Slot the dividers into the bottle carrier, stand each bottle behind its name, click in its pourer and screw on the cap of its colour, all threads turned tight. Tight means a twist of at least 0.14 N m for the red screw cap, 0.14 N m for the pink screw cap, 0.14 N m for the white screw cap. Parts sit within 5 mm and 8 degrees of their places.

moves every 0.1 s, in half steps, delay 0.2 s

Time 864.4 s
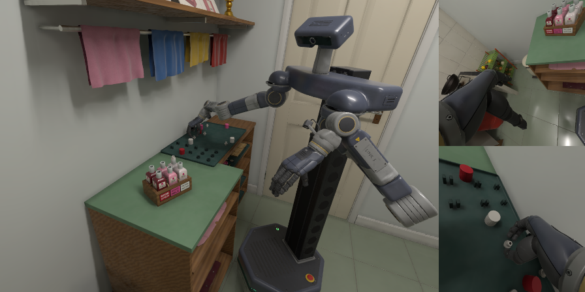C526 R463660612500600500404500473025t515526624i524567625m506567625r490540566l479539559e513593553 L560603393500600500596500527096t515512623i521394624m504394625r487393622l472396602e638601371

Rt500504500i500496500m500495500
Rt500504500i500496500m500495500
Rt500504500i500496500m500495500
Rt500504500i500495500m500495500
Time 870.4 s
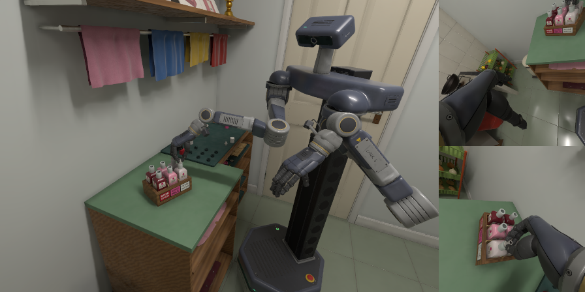C526 R461627470492600499404492474002t514537624i524555625m505554624r490542556l478542551e562586458 L561603392500600500596500527096t515512623i521394624m504394625r487393622l472396602e638601371

hold
R502518504
R501502506
R501500506
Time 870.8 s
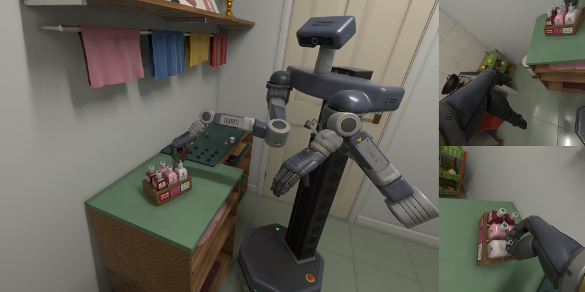C526 R461628470491600499404491474002t514537624i524555625m505554624r490542556l478542551e562585458 L561603392500600500596500527096t515512623i521394624m504394625r487393622l472396602e638601370

R502500504
hold
hold
Rt501511497i498495498m500495498
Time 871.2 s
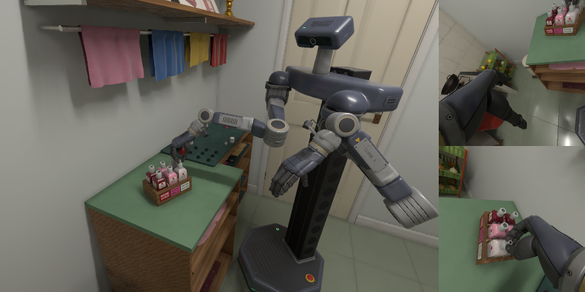C526 R461628470493600499404493473002t515537624i524555625m505554624r490542556l478542551e562585458 L560603392500600500596500527096t515512623i521394624m504394625r487393622l472396602e638601370

Rt500504499i499498499m500498499
Rt500499500i500501500m500501500
Rt500498500i500502500m500502500
Rt500497500i500503500m500504500
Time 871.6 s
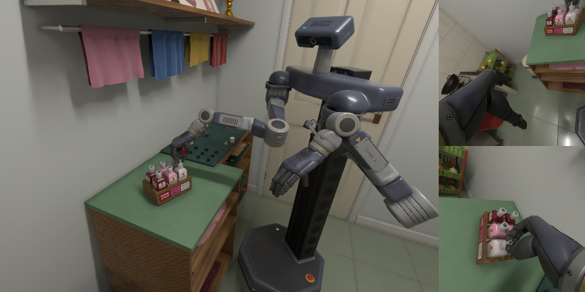C526 R461628470493600499404493473003t515537624i524556625m505554624r490542556l478542551e562585458 L560603392500600500596500527096t515512623i521394624m504394625r487393622l472396602e638601370

Rt500496500i500504500m500505500
Rt500491500i500509500m500511501r500499502l500500503
Rt500493500i500509500m501512501r500498506l500499503
Ri499505500m501512501r500500505l501498506
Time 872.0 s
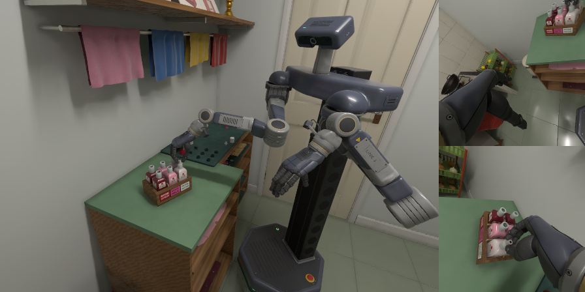C526 R461628470493600499404493473011t515533624i524560625m505558624r490542556l478542551e562585458 L560603392500600500596500527096t515512623i521394624m504394625r487393622l472396602e638601370

Rm501503500r500499503
Rm500498500r500500502l500500503
Rr500500502l500500502e500530510
Rr500500502l500500502e496564525
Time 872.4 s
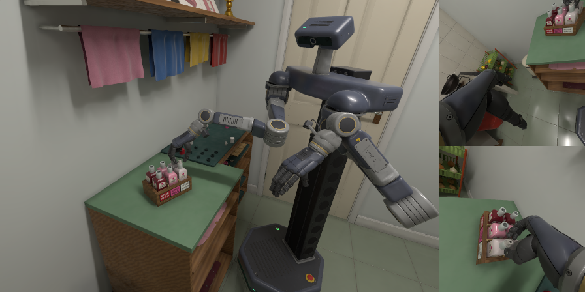C526 R461628470493600499404493473026t515527624i523567625m507570625r490541562l479539557e562585458 L560603392500600500596500527096t515512623i521394624m504394625r487393622l472396602e638601370

Rr500500502e494576533
Rr500500502e491570537
Rr500500502e487566541
R500498503r500499501e486564546
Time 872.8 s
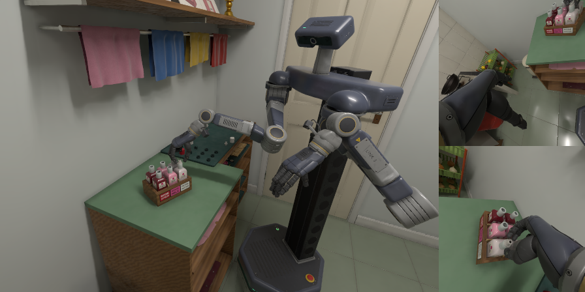C526 R461628470493600499404493473025t515527624i523567625m506567625r490541564l478540559e561600464 L560603392500600500596500527096t515512623i521394624m504394625r487393622l472396602e638601370

Re484558549
Re482552547
Re481546549
Re480542551
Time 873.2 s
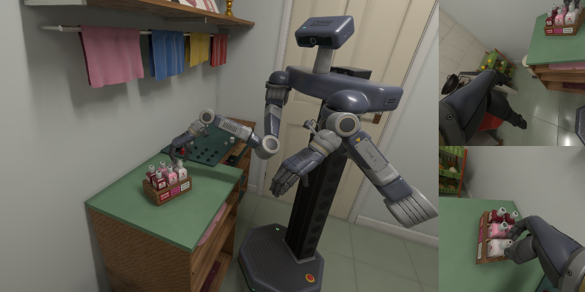C526 R461628470493600500404493473025t515527624i523567625m506567625r490540566l479540559e557613474 L560603392500600500596500527096t515512623i521394624m504394625r487393622l472396602e638601371

Re480536551
Re478532549
R502498501e478528549
Re478524549
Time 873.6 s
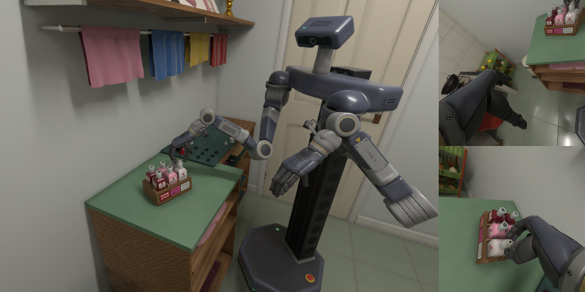C526 R461628470493600500404493473025t515527624i523567625m506567625r490540566l479540559e553621486 L560603392500600500596500527096t515512623i521394624m504394625r487393622l472396602e638601371

Re478520549
Re478516546
Re478514546
Re478510546
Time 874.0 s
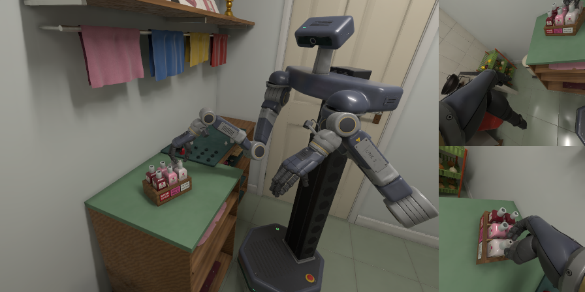C526 R461628470493600500404493474025t515527624i523567625m506567625r490540566l479540559e548625496 L560603392500600500596500527096t515512623i521394624m504394625r487393622l472396602e638601371

Re478508544
Re478506544
Re478502544
R503486505499498502500e478498534
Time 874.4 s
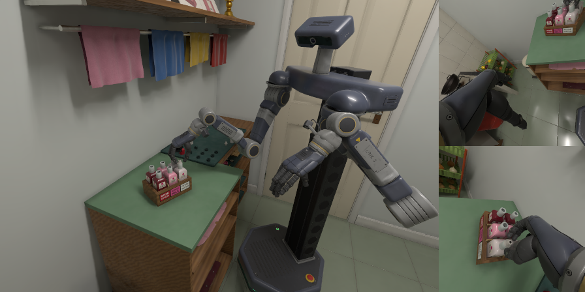C526 R461628470493600500404493474025t515527624i523567625m506567625r490540566l479540559e543627506 L560603392500600500596500527096t515512623i521394624m504394625r487393622l472396602e638601371

R507466511500496500500
R516456534500486500500
R530462565498470499500
R542482591498458499500
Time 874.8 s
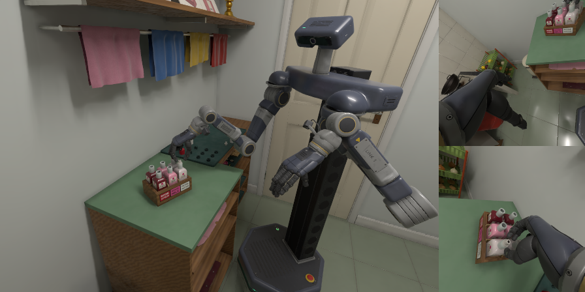C526 R462623471493600499405493471025t515527624i523567625m506567625r490540566l479540559e539626511 L560603392500600500596500527096t515512623i521394624m504394625r487393622l472396602e638601371

R546504599500454500500
R548520600501454498500
R547528597501454498500
R546530596501454498500
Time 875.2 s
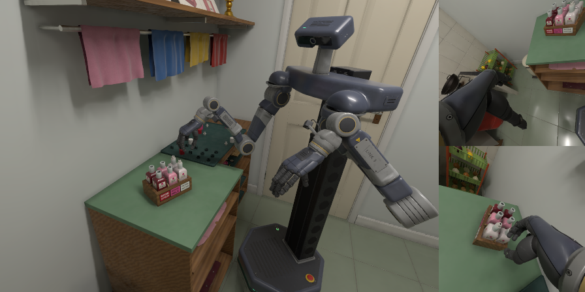C526 R471621490494600497418493443025t515527624i523567625m506567625r490540566l479540559e543630521 L560603393500600500596500527096t515512623i521394624m504394625r487393622l472396602e638601371

R546532596501454496500
R542528588501458496500
R535522572501466498500
R529520559501472498500e507500539
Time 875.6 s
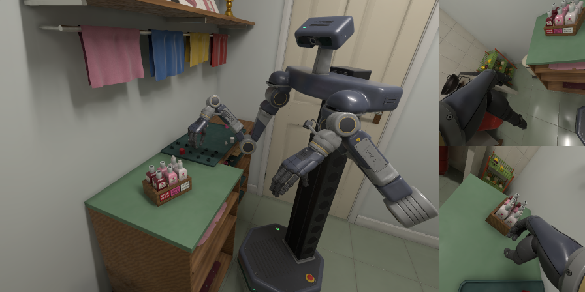C526 R481628511496600496442495419025t515527624i523567625m506567625r490540566l479540559e547633528 L560603392500600500596500527096t515512623i521394624m504394625r487393622l472396602e638601371

R527518555501474498500e513500570
R529518559501472498500e521496589
R531520564501472498500e527492591
R531520566503472500500e531486589
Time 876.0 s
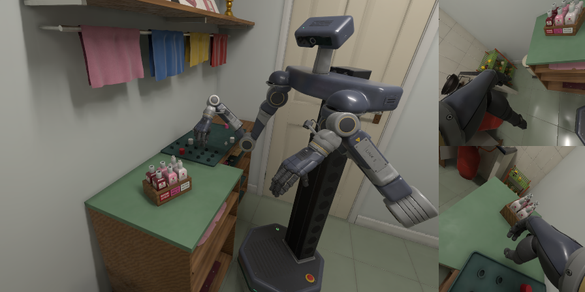C526 R488632526498600496465496407025t515527624i523567625m506567625r490540566l479540559e550633542 L560603392500600500596500527096t515512623i521394624m504394625r487393622l472396602e638601371

R535524574503466500500e535476597
R542528585501460498500e541466605
R547530592503458497500e545456603
R549530596504456498500e543446596
